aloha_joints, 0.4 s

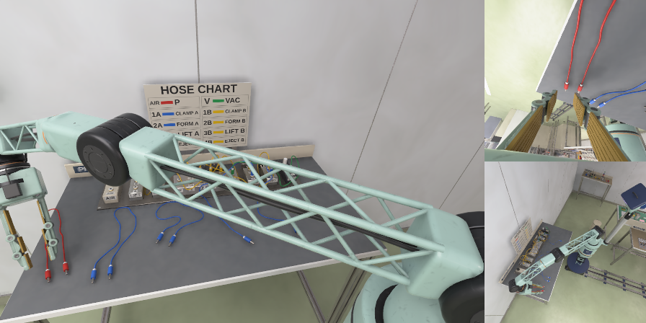R joints 37 84 25 22 106 32, 843 -462 71, -22 61 -76, -94 -35 -1, 46. Torso joints 238. Base. Camera 434 107 721, -23 -80 -56, -97 25 5
[0.645, 1.459, 0.433, 0.379, 1.850, 0.556, 0.26, 0.238, 0.000, 0.000, 0.000]

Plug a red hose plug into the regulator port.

[0.641, 1.490, 0.377, 0.372, 1.887, 0.570, 0.26, 0.238, 0.000, 0.000, 0.000]
